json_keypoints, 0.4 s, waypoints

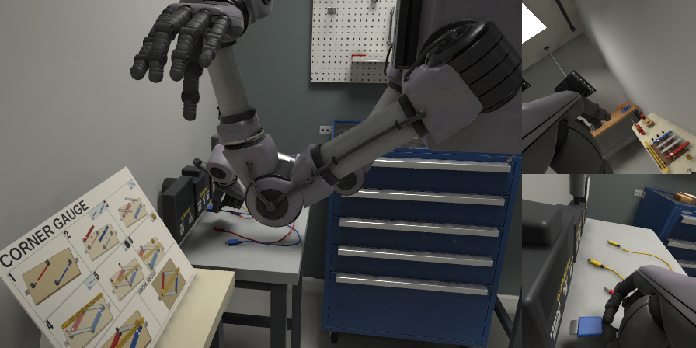R 549 -289 41, 36 -5 -93, -38 -92 -10, 0, tips 14 35 109, 21 50 110, 5 45 65, -12 42 58, -28 40 52. L 408 406 497, 12 51 -85, -6 -85 -52, 96, tips 15 12 123, 26 -105 124, 5 -106 125, -16 -106 122, -40 -102 103. Base. Camera 227 880 571, 16 -93 -32, -99 -17 0
{"right": {"points": [506.3, -283.2, 153.2, 553.2, -279.8, 42.4, 545.7, -298.3, 40.4], "thumb": [14.4, 35.5, 108.9], "index": [21.1, 49.9, 109.8], "middle": [5.0, 44.7, 65.0], "ring": [-11.7, 42.2, 57.7], "little": [-27.6, 39.6, 52.3]}, "left": {"points": [393.2, 344.5, 599.0, 404.2, 356.7, 466.7, 410.9, 455.5, 527.3], "thumb": [15.0, 12.0, 123.1], "index": [25.9, -105.4, 124.4], "middle": [5.0, -106.2, 125.3], "ring": [-16.1, -106.4, 121.7], "little": [-39.7, -102.0, 103.2]}, "base": [0.0, 0.0, 0.000]}

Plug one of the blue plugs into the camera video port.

{"right": {"points": [507.5, -284.3, 153.6, 554.4, -280.5, 42.7, 546.7, -299.2, 40.7], "thumb": [15.7, 40.7, 106.7], "index": [20.1, 45.0, 106.8], "middle": [5.0, 44.8, 64.4], "ring": [-11.7, 42.2, 57.9], "little": [-27.6, 39.6, 52.4]}, "left": {"points": [393.1, 344.6, 599.0, 404.1, 356.7, 466.7, 410.7, 455.5, 527.2]}}
